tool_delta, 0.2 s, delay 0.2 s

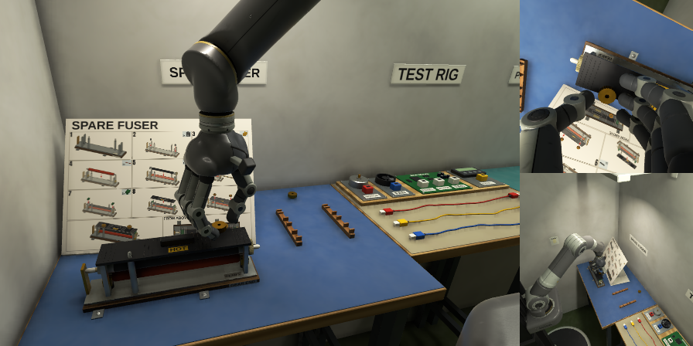R -68 315 513, 0 100 0, -83 0 -56, 34, tips 0 -30 175, 30 27 178, 0 28 178, -30 27 178. Camera 440, 1 39 92, 100 -3 0

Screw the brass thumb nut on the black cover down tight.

R500500504500500403492t500505500i500496500m500495500r500495500
